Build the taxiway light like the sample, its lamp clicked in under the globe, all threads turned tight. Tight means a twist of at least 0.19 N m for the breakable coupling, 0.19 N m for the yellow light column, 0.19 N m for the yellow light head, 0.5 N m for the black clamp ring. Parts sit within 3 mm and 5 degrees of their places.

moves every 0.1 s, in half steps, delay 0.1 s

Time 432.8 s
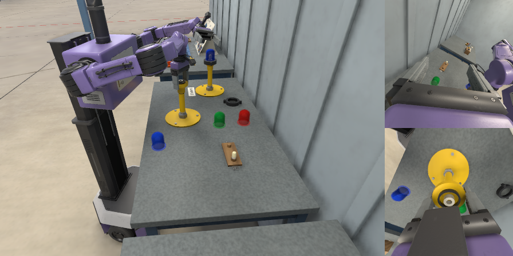C534 R482616521500600500564500577072e464556439 L521568544532520407409478464094e432575636

R499500502500632500500e480446511
R499500502500632500500
R499500502500632500500e475444518
R499500502500632500500
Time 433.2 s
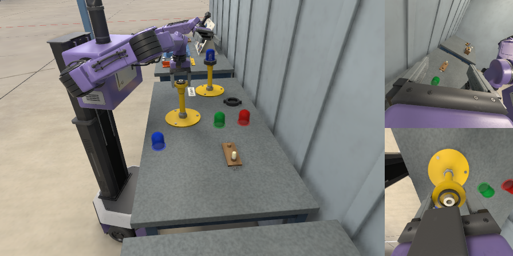C534 R482616521500600500600500508072e460546441 L521568544532520407409478464094e432575636

R499500502500630500500e469446525
R499500502500630500500
R499500502500632500500e467450531
R499500502500632500500
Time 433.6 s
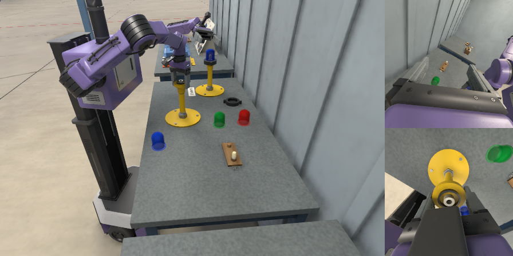C534 R482616521500600500576500435072e455536445 L520568545532520407409478464094e432575636

R499500502500632500500e462456536
R502500501500632500500
R502500501500632500500
R502500501500632500500e456462542
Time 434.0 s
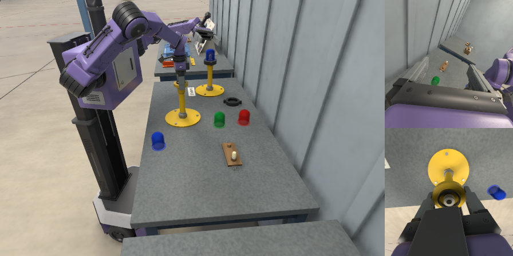C534 R482616521500600500506500400072e448528452 L520568545532520407409478464094e432575636

R502500501501632498500e469474531
R502500501501632498500e483486516
R502500501501630498500e493496504
R502500501500630500500e498498501
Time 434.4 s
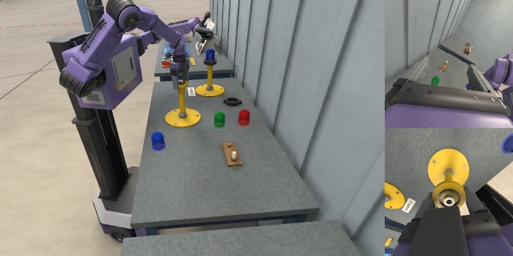C534 R482616521500600500433500426072e442523458 L520568545532520407409478464094e432575636

R501500498500624500500e495498503
R501500498500592500500e498496501
R500498500501552498518
R500498500500520500500e503502497
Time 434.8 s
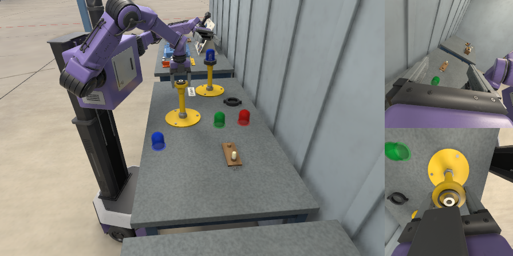C534 R482616521500600500401500484072e442523458 L521568545532520407409478464094e432575636

R500500500500506500500
hold
R500500500
hold
hold
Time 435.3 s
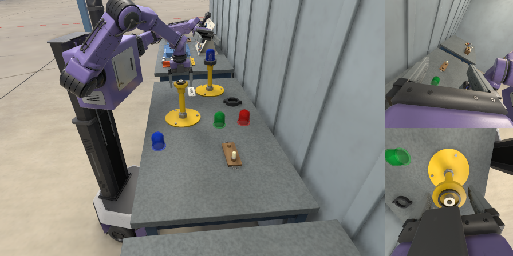C534 R482616521500600500401500489090e442523458 L521568545532520407409478464094e432575636

R501500498500456500500
R501500498500412500500e531522469
R500500500500378500500
R500500500500372500500e547540456
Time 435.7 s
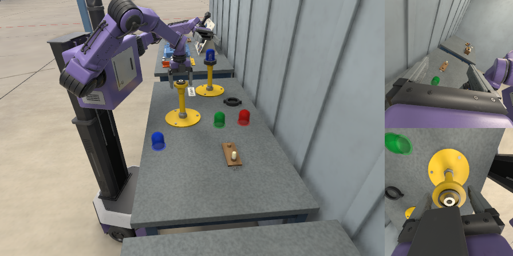C534 R482616521500600500409500459090e444524456 L520568545532520407409478464094e432575636

R500500500500370500500
R500500500500370500500e544550460
R498500499500370500500
R501500498500372500500e538554466
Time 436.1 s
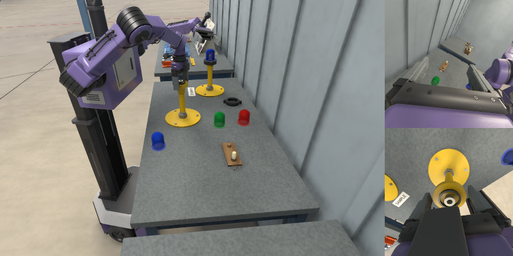C534 R482616521500600500465500407090e451531449 L521568545532520407409478464094e432575636

R501500498500372500500
R500502500500370500500e534558474
R500500500500370500500
R500500500500370500500e528560480
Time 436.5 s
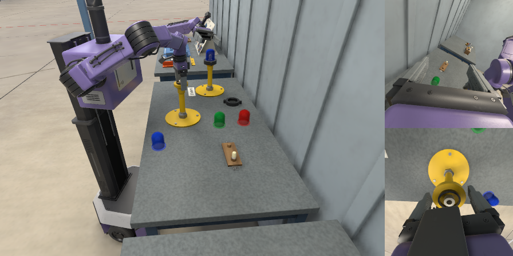C534 R482616521500600500541500409090e457540443 L521568545532520407409478464094e432575636

R500500500501370498500e525560484
R500500500501370498500
R498500499500370500500e520560489
R498500499498372499500
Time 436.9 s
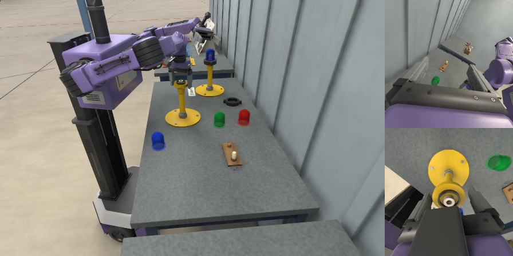C534 R482616521500600501593500464090e462551440 L521568545532520407409478464094e432575636

R498500499498372499500e516562496
R500500500501370498500
R500500500500370500500e512562501
R500500500500370500500
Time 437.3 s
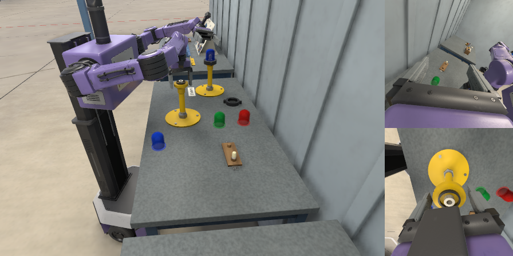C534 R482616521500600500591500541090e465561439 L521568545532520407409478464094e432575636

R500502500498370499500e507562504
R500502500500370500500
R500500500500370500500e502564509
R500500500500370500500
